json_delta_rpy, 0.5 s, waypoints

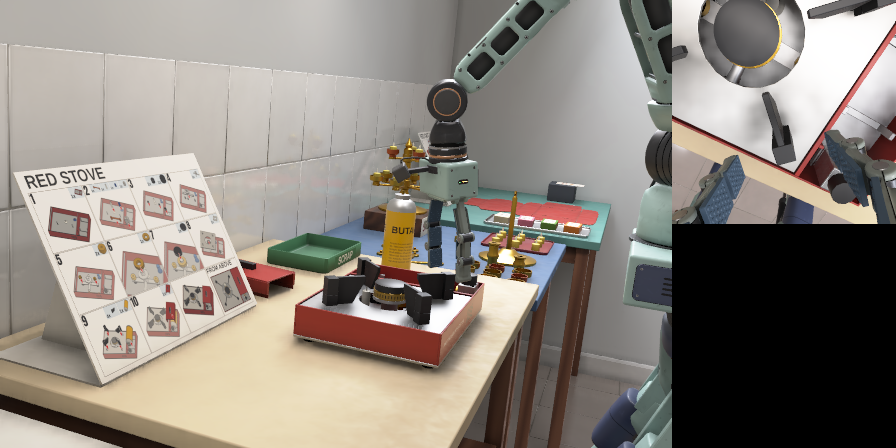R 385 125 942, -9 -10 -99, 71 -70 0, 81. Base. Camera 110 1331 1236, 37 -91 -19, -92 -39 8

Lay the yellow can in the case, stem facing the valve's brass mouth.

{"arm": {"position": {"x": 8.1, "y": -37.3, "z": 67.0}, "rotation": {"roll": 7.8, "pitch": -7.2, "yaw": -20.6}}, "base": {"forward": 0.0, "left": 0.1, "turn_left": 0.0}}
